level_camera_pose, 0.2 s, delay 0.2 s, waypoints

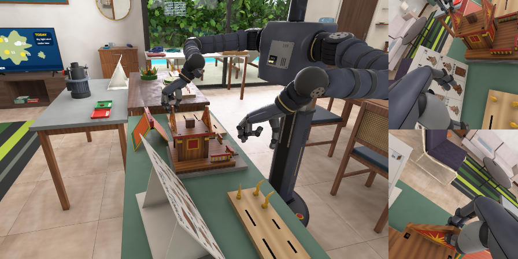R -90 359 911, -1 100 -2, -97 -2 -23, 2, tips 14 37 124, 23 54 126, 6 55 125, -10 43 56, -22 42 51. L 194 331 595, 0 100 0, 85 0 -53, 68, tips 15 -5 125, 24 -88 125, 6 -88 125, -10 -40 66, -22 -39 59. Base. Camera 632, 0 44 90, 100 -1 0
R477590478499600498403498477002t500500500i500500500m500500500r500500500l500500500 L549583399500600500585500447068t500500500i500500500m500500500r500500500l500500500 B500500500

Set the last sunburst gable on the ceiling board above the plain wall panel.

R477592478498600498403498476000t504522491i498486494m500491495 L549583399500600500585500447069i500499500l501500500
